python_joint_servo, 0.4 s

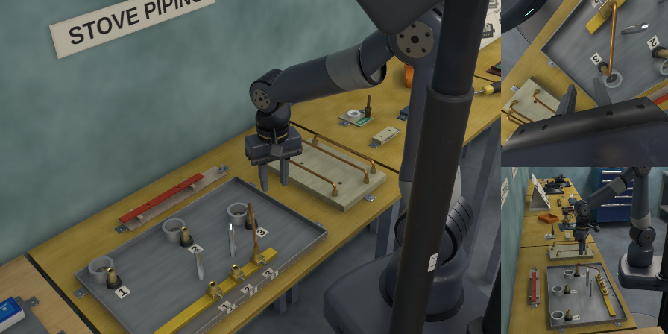R joints -28 15 103 0 62 35, 369 164 119, 0 0 -100, 13 99 0, 34. Torso joints 463. Base. Camera -467 599 842, 74 -34 -59, -45 -89 -5
arm.servo_j([-0.485, 0.258, 1.793, 0.002, 1.084, 0.612])
arm.gripper.move(0.034)
torso.move(0.463)
base.move(0.000, 0.000, 0.000)

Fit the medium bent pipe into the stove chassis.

arm.servo_j([-0.207, 0.310, 1.741, -0.003, 1.088, 0.070])
